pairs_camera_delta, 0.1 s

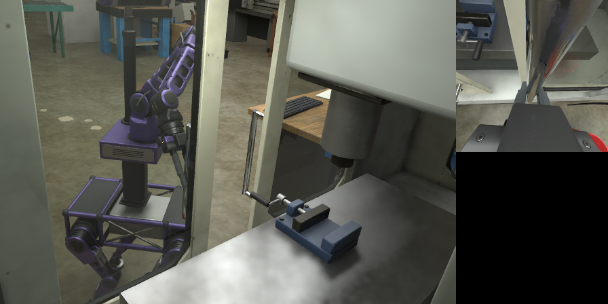R -110 85 1091, 31 94 -16, -82 18 -55, 19. Camera 1608, 9 -90 -43

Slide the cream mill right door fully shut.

position x=+43 y=-11 z=+41 rotation rx=+0.9 ry=-1.7 rz=-1.0 grip=-9
